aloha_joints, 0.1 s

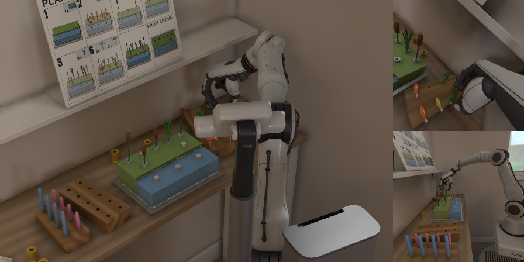R joints 29 18 80 17 77 -92, 664 -172 111, 5 4 -100, 86 51 6, 34, tips 21 38 176, 34 94 178, 9 94 178, -14 57 94, -30 56 85. Torso joints 301. Base. Camera -924 670 1292, 74 -35 -58, -43 -90 0
[0.504, 0.307, 1.392, 0.293, 1.345, -1.612, 0.25, 0.021, 0.038, 0.176, 0.034, 0.094, 0.178, 0.009, 0.094, 0.178, -0.014, 0.057, 0.094, -0.030, 0.056, 0.085, 0.301, 0.000, 0.000, 0.000]

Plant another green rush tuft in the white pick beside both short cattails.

[0.503, 0.307, 1.425, 0.314, 1.313, -1.623, 0.25, 0.021, 0.038, 0.176, 0.034, 0.094, 0.178, 0.009, 0.094, 0.178, -0.014, 0.057, 0.094, -0.030, 0.056, 0.084, 0.301, 0.000, 0.000, 0.000]
